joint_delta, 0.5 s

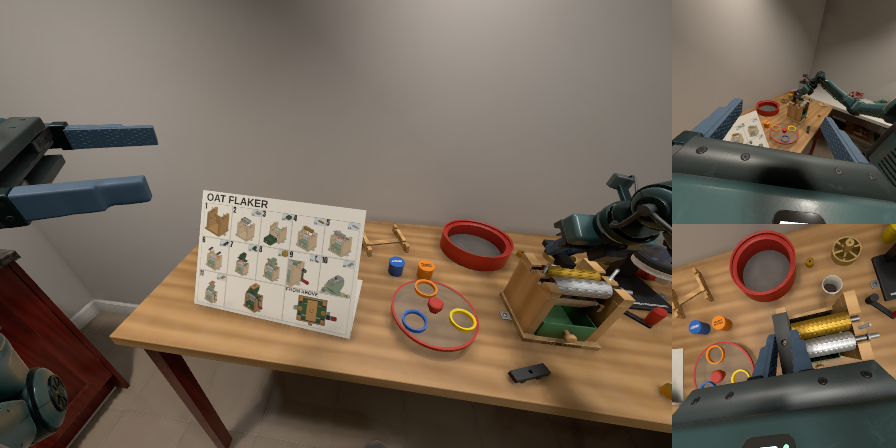R joints 45 49 -21 95 -131 88 18, 580 -387 1103, 56 -1 -83, -2 -100 0, 19. L joints 32 37 36 137 -74 88 -5, 328 232 1353, 55 -83 -7, -83 -54 -12, 110. Torso joints 489. Base. Camera 117 12 1436, 82 11 -56, 14 -99 0

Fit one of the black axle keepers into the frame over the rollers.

R476499496497494472497481 B500500500
